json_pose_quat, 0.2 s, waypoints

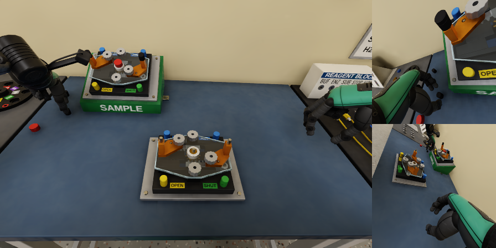R 359 -406 107, 0 1 -100, 77 64 1, 33, tips 15 23 124, 23 71 125, 7 71 125, -10 40 66, -21 39 60. L 675 190 35, 7 1 -100, -95 -32 -7, 30, tips 15 -25 124, 24 -69 125, 7 -70 125, -10 -41 66, -22 -39 60. Base. Head -16 32. Camera 175 -24 380, 69 -23 -68, -26 -96 5
{"right": {"position": [0.359, -0.406, 0.107], "rotation": [0.003, -0.423, -0.906, -0.005], "gripper": 0.033, "thumb": [0.015, 0.023, 0.124], "index": [0.023, 0.071, 0.125], "middle": [0.007, 0.071, 0.125], "ring": [-0.010, 0.040, 0.066], "little": [-0.021, 0.039, 0.060]}, "left": {"position": [0.675, 0.190, 0.035], "rotation": [0.024, -0.812, 0.583, -0.025], "gripper": 0.030, "thumb": [0.015, -0.025, 0.124], "index": [0.024, -0.069, 0.125], "middle": [0.007, -0.070, 0.125], "ring": [-0.010, -0.041, 0.066], "little": [-0.022, -0.039, 0.060]}, "base": [0.000, 0.000, 0.000], "head": [-0.273, 0.558]}

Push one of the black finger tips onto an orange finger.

{"right": {"index": [0.023, 0.070, 0.125]}, "left": {"position": [0.675, 0.189, 0.027], "gripper": 0.026, "thumb": [0.015, -0.028, 0.124], "index": [0.024, -0.067, 0.125], "middle": [0.007, -0.067, 0.125], "ring": [-0.010, -0.041, 0.065], "little": [-0.021, -0.039, 0.059]}, "head": [-0.275, 0.556]}
